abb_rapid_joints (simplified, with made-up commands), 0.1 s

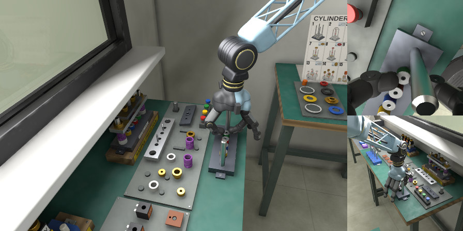R joints 47 70 56 101 -73 53 -169, 727 -89 32, 2 3 -100, -86 -51 -3, 13, tips 0 -21 159, 30 95 176, 0 15 160, -30 95 176. Torso joints 567. Camera 611 511 561, 37 -71 -60, -90 -42 -7
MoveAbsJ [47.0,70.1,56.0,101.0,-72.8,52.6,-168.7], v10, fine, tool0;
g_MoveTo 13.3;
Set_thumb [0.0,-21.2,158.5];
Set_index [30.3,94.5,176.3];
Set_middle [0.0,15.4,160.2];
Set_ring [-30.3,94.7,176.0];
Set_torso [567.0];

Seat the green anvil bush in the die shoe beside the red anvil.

MoveAbsJ [46.7,69.3,56.1,101.3,-72.8,52.9,-168.2], v40, fine, tool0;
g_MoveTo 14.7;
Set_thumb [0.0,-22.1,158.4];
Set_index [30.3,95.0,176.3];
Set_middle [0.0,16.4,160.2];
Set_ring [-30.3,94.3,176.2];
